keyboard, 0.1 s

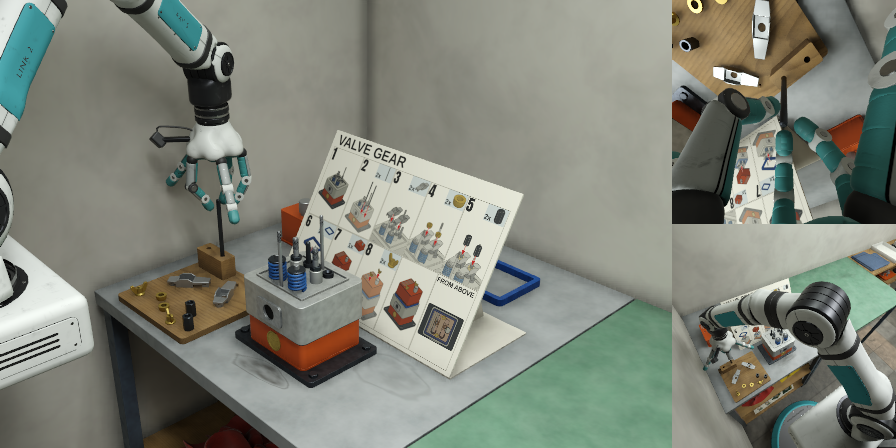R -219 591 1382, 0 100 0, 78 0 62, 23, tips 0 -19 147, 111 -36 131, 11 15 147, -12 17 147, -111 -36 131. Base. Camera 755, -1 42 91, 100 1 0

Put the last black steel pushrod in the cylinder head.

> x10 thumb 0 2 0 middle -1 -1 0 ring 1 -1 0
